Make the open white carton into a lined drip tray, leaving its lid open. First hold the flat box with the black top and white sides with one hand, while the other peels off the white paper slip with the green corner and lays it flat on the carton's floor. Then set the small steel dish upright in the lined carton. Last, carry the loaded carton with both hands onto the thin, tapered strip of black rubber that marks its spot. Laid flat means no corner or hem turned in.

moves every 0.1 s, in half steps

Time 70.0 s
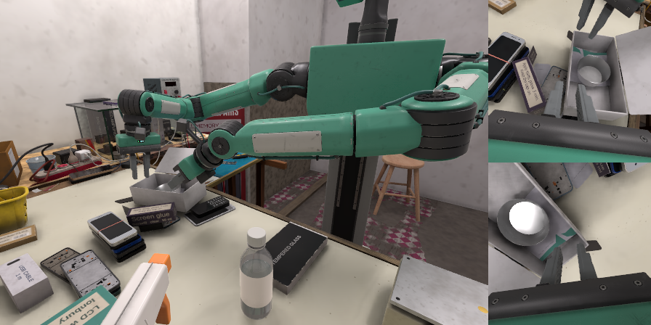C520 R421574419491600497422491438022e446534510 L452569399430564533542498591021e579522353

R504496491516466505500
R504496491516466505500
R502496489514466507500e482452476
R502496489513468506500e489490473
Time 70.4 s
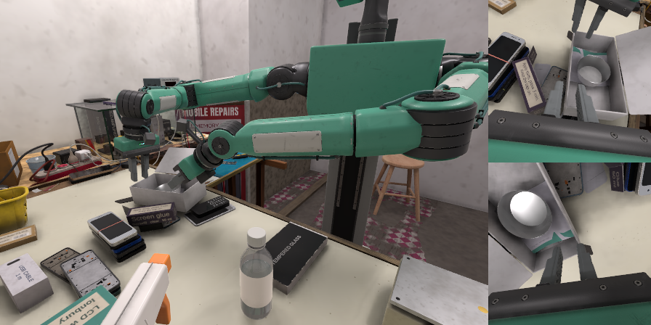C520 R421574417486599506441497419022e441521506 L452569399430564533542498591021e579522353

R504496491513470506500e495524475
R504498493511476505500e498534477
R503498495508482503500e499530483
R504498498504490501500
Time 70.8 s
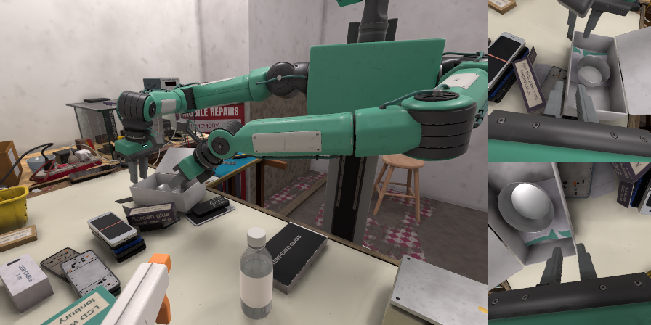C520 R421574415482598510457502410022e440525502 L452569399431564533542498591021e579522353

hold
hold
hold
L503496502
L503494509501504503500
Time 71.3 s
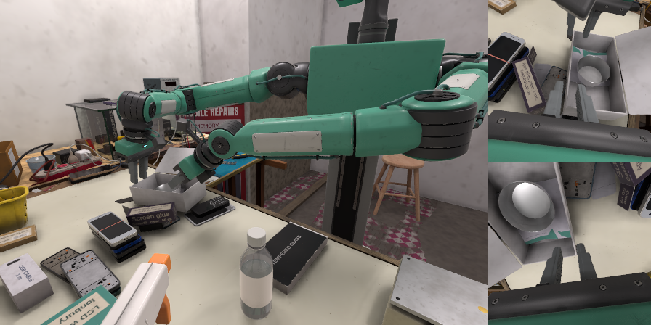C520 R422574415482598511458502409022e440526501 L452569399430564534542498591021e579522353

L503490521500508507500e498504503
L504484538501512513500e498502503
L504476553502518518500e494502506
L508472565502522523500e498504503
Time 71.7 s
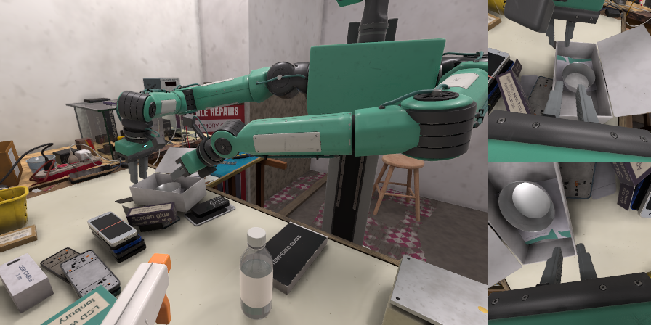C520 R422574415482598511458502409022e440525501 L452566408428556542552502586021e579522353

R502498501 L511466574502524530500e498508503
L514458581501524534500e498508503
L517452583501522539500e498508503
L520448582501520542500e497512505
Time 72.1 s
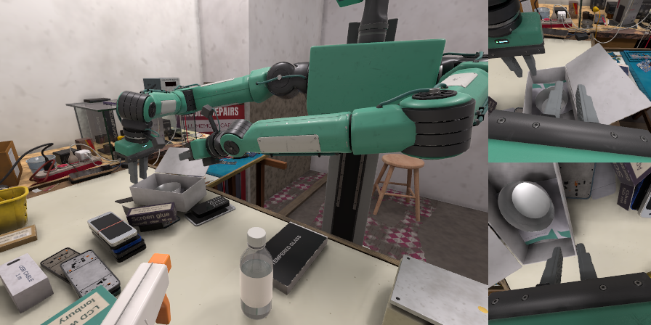C520 R421574415482598511458502409022e440526501 L455557425425536555563516576021e579521353

L523446577500516543500e501512503
L528448571499508545500e501514503
L530452560496502543500e502512501
L530456549493494541500e501516503
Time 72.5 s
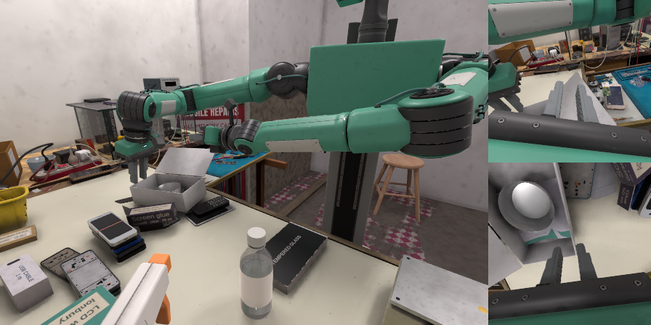C520 R421574415482598511458502409022e440526501 L460547439420513558558537572021e578521354

L531466537490488537500e501518503
L532480528488482530500e501516503
L531490518483478522500e501514503
L532504509476476515500e502510501
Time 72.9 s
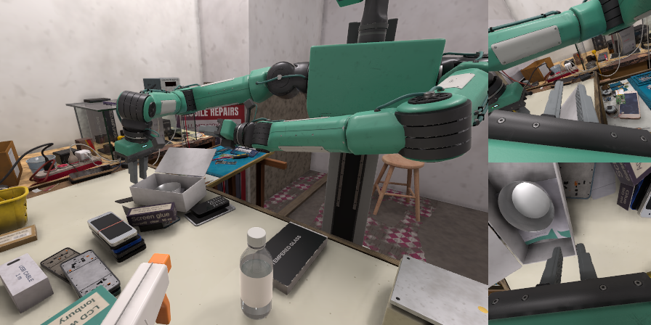C520 R421574415482598511458502409022e440526501 L465543444412501548541552574021e579523354

L535516501473476509500e499504502
L535524497469476504500e499504502
L538532494468476498500e499504502
L539536492468480494500e499502502
